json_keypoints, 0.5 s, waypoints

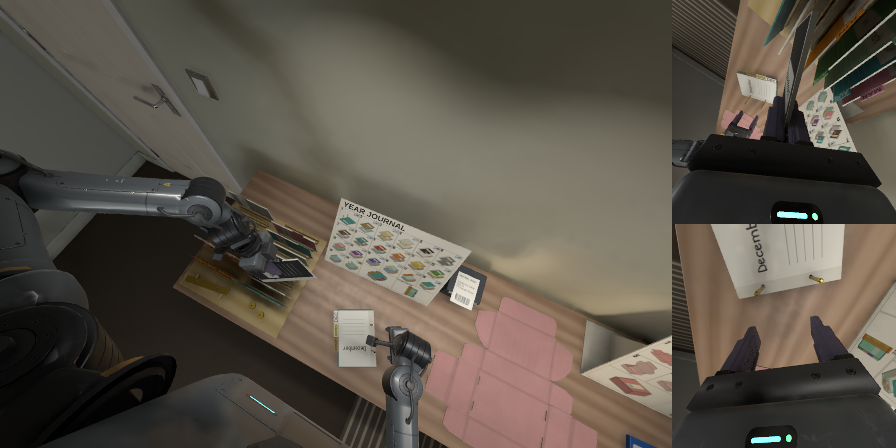R 244 -156 100, -2 4 -100, 88 48 0, 71. L 256 244 283, -7 -39 -92, 89 39 -24, 8. Base. Head 29 68. Camera 210 27 982, 33 18 -93, 48 -88 0
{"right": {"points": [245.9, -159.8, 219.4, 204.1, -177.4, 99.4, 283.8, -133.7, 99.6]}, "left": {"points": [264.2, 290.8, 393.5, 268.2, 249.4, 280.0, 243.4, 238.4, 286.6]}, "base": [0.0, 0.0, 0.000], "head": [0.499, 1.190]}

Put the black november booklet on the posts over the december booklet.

{"right": {"points": [245.8, -160.1, 219.5, 204.1, -177.8, 99.4, 283.8, -134.1, 99.7]}, "left": {"points": [278.1, 223.2, 306.0, 288.8, 133.1, 226.4, 276.0, 119.6, 244.1]}, "base": [0.0, -0.2, 0.000]}
